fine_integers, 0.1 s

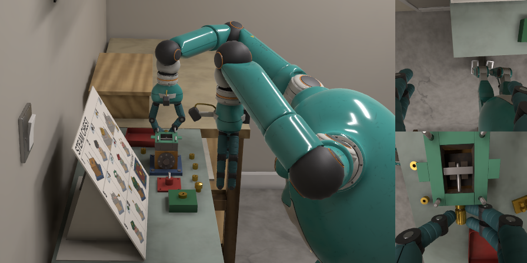R 483 -215 88, 0 -1 -100, 99 10 0, 12, tips 0 -15 146, 12 13 148, -12 14 147. L 316 310 220, 0 -1 -100, 0 -100 1, 126, tips 0 75 145, 12 -74 147, -12 -74 147. Camera 350 1574 792, 2 -93 -36, -100 -4 4
48310,-21522,8803,21050,23281,-77,1184,0,-1522,14582,1151,1349,14754,-1152,1396,14685,31595,30951,21998,31348,12,20,12610,0,7513,14545,1151,-7403,14656,-1152,-7404,14655

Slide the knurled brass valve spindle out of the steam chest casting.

48298,-21528,8788,21048,23283,-83,0,0,-1222,14482,1151,949,14554,-1152,1196,14585,31586,30954,21995,31349,12,17,12610,0,7514,14544,1152,-7403,14656,-1151,-7404,14655
